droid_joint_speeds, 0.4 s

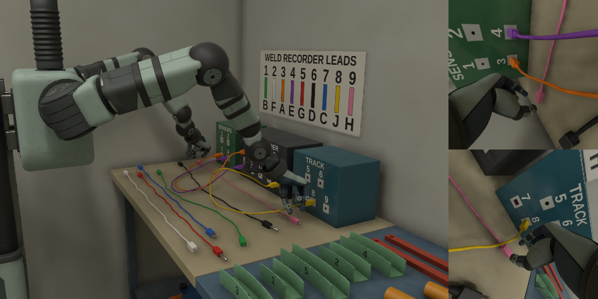R joints 115 22 27 89 32 18 -28, 614 -265 41, 4 -24 -97, 100 0 4, 13, tips 13 21 104, 13 58 105, 5 37 62, -8 34 55. L joints 112 8 3 84 33 18 -26, 609 390 37, -1 65 -76, -100 0 0, 13, tips 13 -21 104, 12 -57 106, 6 -36 62, -9 -33 55. Torso joints 765. Base. Camera -24 -1123 466, 43 87 -24, 90 -44 0

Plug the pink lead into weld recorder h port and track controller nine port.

[-0.18, -0.03, -0.05, -0.03, -0.13, 0.21, 0.00, 0.84, 0.000, 0.000, 0.000, 0.000, 0.000, 0.000, 0.000, 0.000, 0.000, 0.000, 0.000, 0.000, -0.20, -0.02, 0.01, -0.15, 0.01, 0.02, 0.04, 0.84, 0.000, 0.000, 0.000, 0.000, 0.000, 0.000, 0.000, 0.000, 0.000, 0.000, 0.000, 0.000, 0.000, 0.000, 0.000, 0.000]
